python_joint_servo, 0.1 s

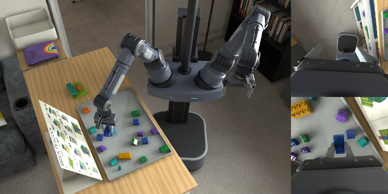R joints -2 37 -39 87 6 52 -27, 474 -422 74, 0 0 -100, -10 -100 0, 30. L joints -13 5 1 94 -19 87 17, 387 219 309, 0 0 -100, 0 -100 0, 110. Torso joints 543. Base. Camera 1352 -136 1348, -66 -6 -75, -7 100 -1
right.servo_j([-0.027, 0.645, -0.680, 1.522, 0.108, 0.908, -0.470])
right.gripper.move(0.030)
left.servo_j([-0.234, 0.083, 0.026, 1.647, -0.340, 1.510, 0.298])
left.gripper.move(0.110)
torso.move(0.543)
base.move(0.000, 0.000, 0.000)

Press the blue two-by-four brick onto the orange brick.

right.servo_j([0.013, 0.546, -0.729, 1.615, 0.093, 0.885, -0.470])
right.gripper.move(0.000)
base.move(0.000, 0.000, 0.001)
